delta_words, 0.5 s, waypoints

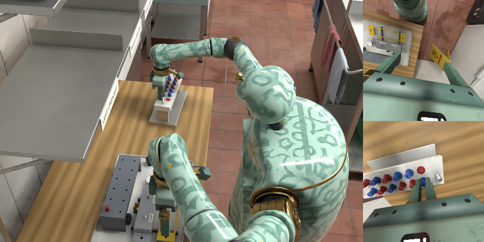R -68 1098 1412, -1 100 0, -21 0 -98, 12. L -18 869 646, 0 100 -1, -11 -1 -99, 110. Base. Camera 1221, 1 66 75, 100 -2 0

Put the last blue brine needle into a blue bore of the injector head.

R right 0 tipaway 0 open 15 L right 0 B500500500
